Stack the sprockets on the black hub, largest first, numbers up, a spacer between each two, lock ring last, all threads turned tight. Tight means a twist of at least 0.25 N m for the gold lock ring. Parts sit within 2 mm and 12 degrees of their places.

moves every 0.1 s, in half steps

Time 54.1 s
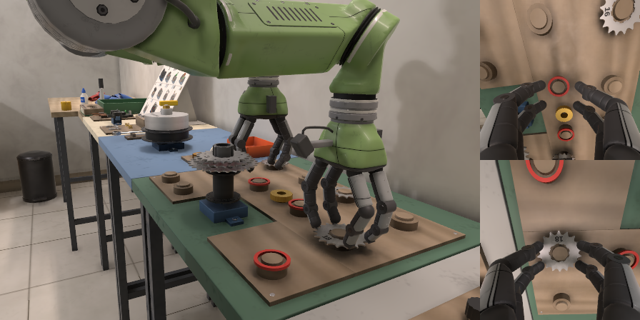C513 R537550368500600500453500588052t519467646i518534646m482533646r482466647e470481329 L511543426500600500595500532045t518530647i518470647m482470647r482530647e435481412

hold
hold
L496512499
L494524499
L494530499
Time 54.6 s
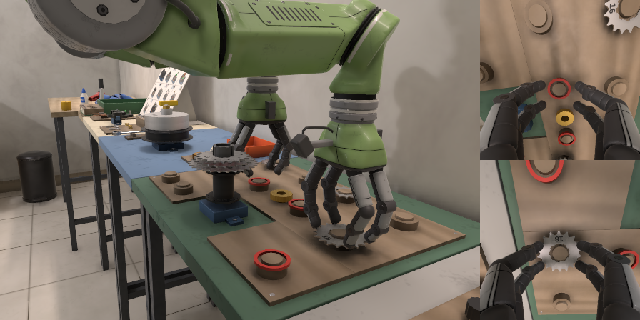C513 R537550368500600500453500588052t519467646i518534646m482533646r482466647e470481329 L511546426500600500595500532045t518530647i518469647m482470646r482531647e435482412

L496528499t500496500i500503500m500503500r500497500
L496520499t500491500i500509500m500508500r500491500
L498512500t500487500i500512500m500512500r500487500
Lt500488500i500512500m500512500r500487500
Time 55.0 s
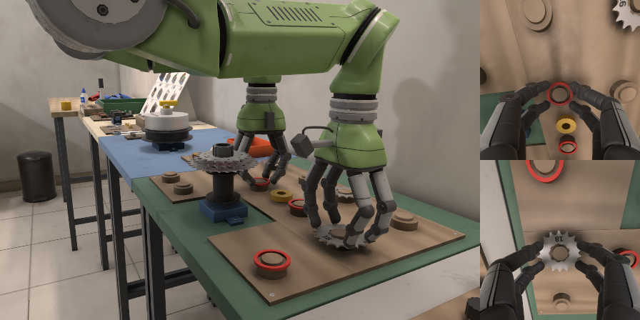C513 R537550368500600500453500588052t519467646i518534646m482533646r482466647e470481329 L511550426500600500595500532025t518520647i518478647m482478647r482521647e435482412

Lt500494500i500506500m500506500r500494500
Lt500498499i500502499m500502499r500498499
Lt500495497i500508497m500507497r500492497
Lt500494497m500508497r500491496
Lt500493498i500510497m500510497r500490497
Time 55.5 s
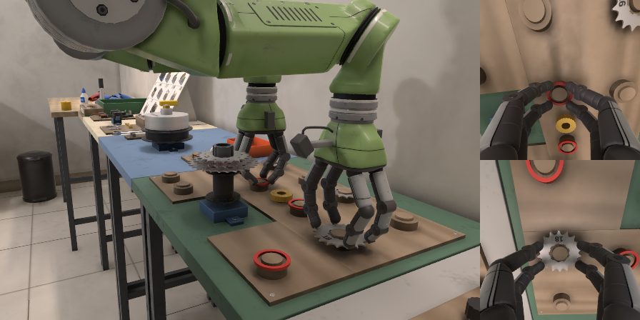C513 R537550368500600500453500588052t519467646i518534646m482533646r482466647e470481329 L511550426500600500595500532018t518516646i518482646m482481646r482518647e435482412

Lt500493498i500511497m500511497r500488496
L496490499t500492497i500512495m500512496r500487495
L496474499t500491497i500514495m500513496r500486495
L497444495t500490496i500515494m500515494r500485494
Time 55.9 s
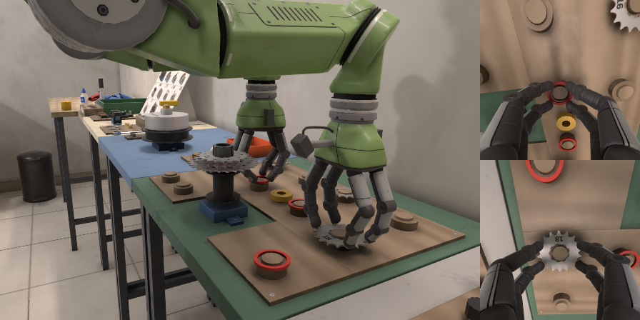C513 R537550368500600500453500588052t519467646i518534646m482533646r482466647e470481329 L510547426500600500595500532018t519515646i518482647m482481646r482518647e434482412

L492422488i500517494m500516494r500483494
L482410475
L473410459
L462422439
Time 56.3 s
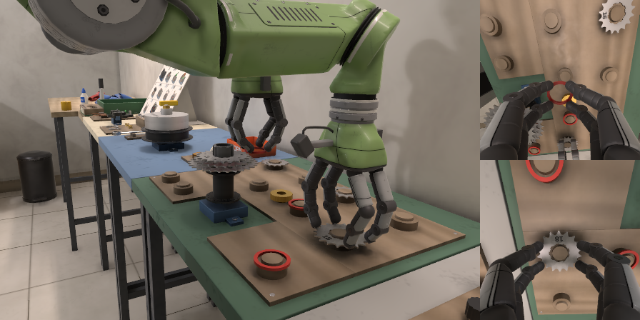C513 R537550368500600500453500588052t519467646i518534646m482533646r482466647e470481329 L507530421501600500595499532017t519515646i518482647m482482646r482518647e431480410

L454442425
L449460418
L451474420
L457486432
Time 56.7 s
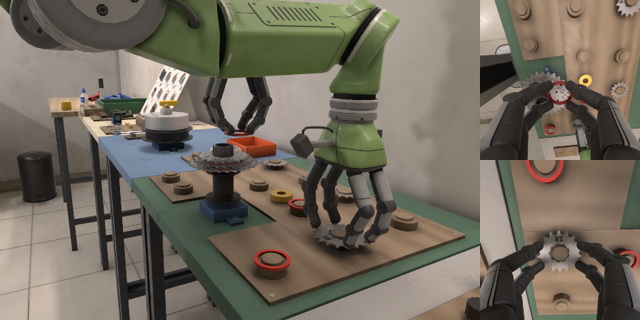C513 R537550368500600500453500588052t519467646i518534646m482533646r482466647e470481329 L498520405501600500595499532017t519515646i518482647m482482646r482518647e423479407

L466498448
L481508470
L492514486
hold
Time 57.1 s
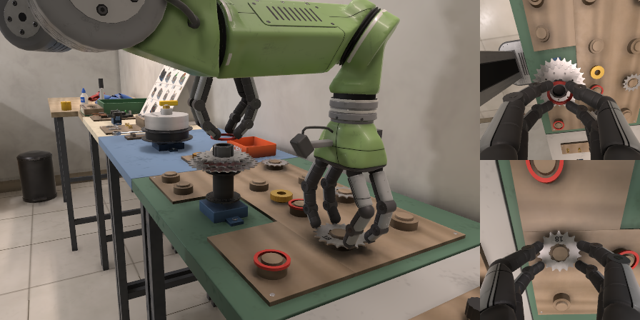C513 R537550368500600500453500588052t519467646i518534646m482533646r482466647e470481329 L493522398500600500595500532017t519515646i518482647m482482646r482518647e420480406

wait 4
L498500500
hold
hold
hold
L496502499
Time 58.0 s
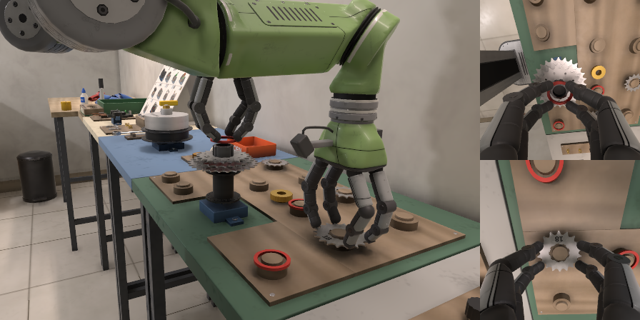C513 R537550368500600500453500588052t519467646i518534646m482533646r482466647e470481329 L494522397500600500595500532017t519515646i518482647m482482646r482518647e420480406

L496506499
L496508499
L498508500
L498508500
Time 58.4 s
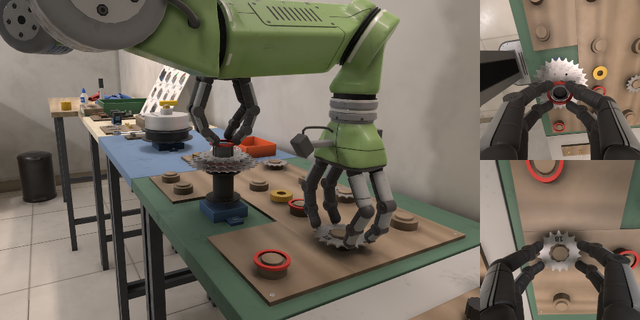C513 R537550368500600500453500588052t519467646i518534646m482533646r482466647e470481329 L493524397500600500595500532017t519515646i518482647m482482646r482518647e419480406

L498508500
hold
hold
hold
hold
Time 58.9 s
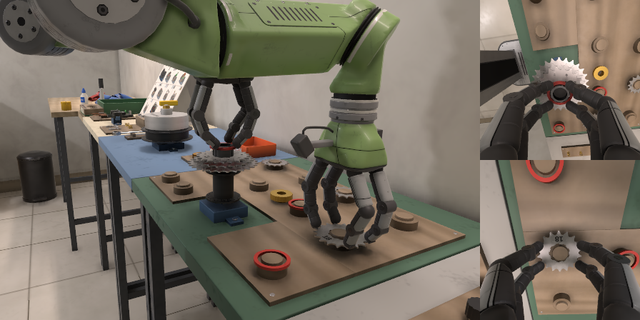C513 R537550368500600500453500588052t519467646i518534646m482533646r482466647e470481329 L493525397500600500595500532017t519515646i518482647m482482646r482518647e419481406

L498506500
L498512500
L498514502
L498512500t499489496i500517493r500483493
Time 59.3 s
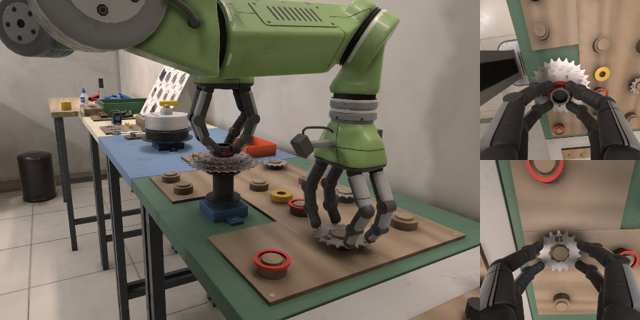C513 R537550368500600500453500588052t519467646i518534646m482533646r482466647e470481329 L493527397500600500595500532017t519515646i518482647m482482646r482518647e419482406

L498508500t499495497i500511495m500510496r500489495
L498504502t499505500i500499499m500499499r500501499
Lt499512500i500491500m500491500r500509500
Lt499513501i500490501m500490501r500510501
